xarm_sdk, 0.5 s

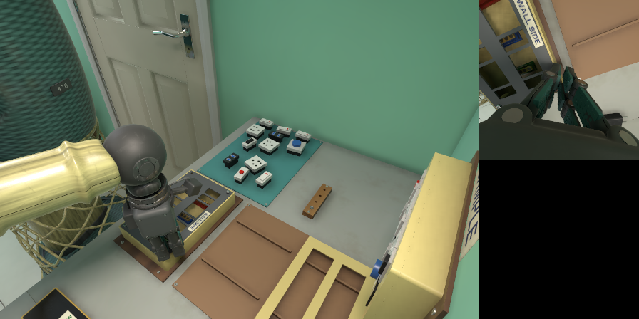R 662 -244 839, 2 1 -100, 61 -79 0, 7. Camera 924 -485 1321, -31 70 -64, 93 37 -4
arm.set_servo_cartesian([661.8, -244.0, 838.8, -180.0, -1.3, 37.7])
arm.set_gripper_position(57)

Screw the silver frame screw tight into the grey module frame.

arm.set_servo_cartesian([664.5, -260.5, 838.2, -180.2, -1.5, -21.7])
arm.set_gripper_position(0)
